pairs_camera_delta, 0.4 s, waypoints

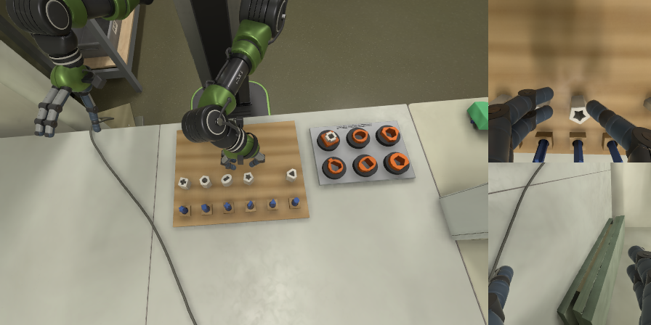R -408 -83 578, -12 97 20, -15 19 -97, 126, tips 0 -75 146, 12 74 147, -12 74 147. L -4 3 705, 3 35 94, 100 3 -4, 37, tips 0 28 145, 12 -27 147, -12 -26 147. Base. Camera 742, -6 -35 -93

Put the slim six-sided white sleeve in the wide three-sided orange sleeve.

R: position x=-1 y=+0 z=+0 index index_x=+0 index_y=+0 index_z=+0 middle middle_x=+0 middle_y=+0 middle_z=+0 | L: position x=-114 y=+42 z=-3 rotation rx=+0.8 ry=+2.6 rz=+7.6 grip=+1 thumb thumb_x=+0 thumb_y=-1 thumb_z=+0 index index_x=+0 index_y=+0 index_z=+0 middle middle_x=+0 middle_y=+0 middle_z=+0 | base forward=+0 left=+0 turn_left=+0.0
